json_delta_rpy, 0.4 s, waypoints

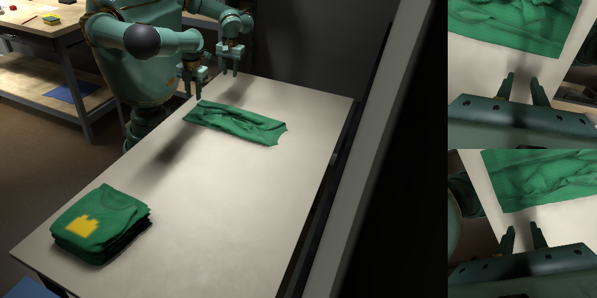R 324 -91 144, 0 1 -100, 100 1 0, 33. L 371 128 154, 1 -1 -100, -100 -1 -1, 35. Base. Camera 920 -1003 763, -35 69 -63, 89 46 1

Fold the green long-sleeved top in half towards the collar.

{"right": {"position": {"x": -46.5, "y": 16.9, "z": -93.3}, "rotation": {"roll": 3.9, "pitch": -0.2, "yaw": -0.4}}, "left": {"position": {"x": -89.1, "y": -49.0, "z": -100.2}, "rotation": {"roll": -4.0, "pitch": 0.0, "yaw": -0.1}}}
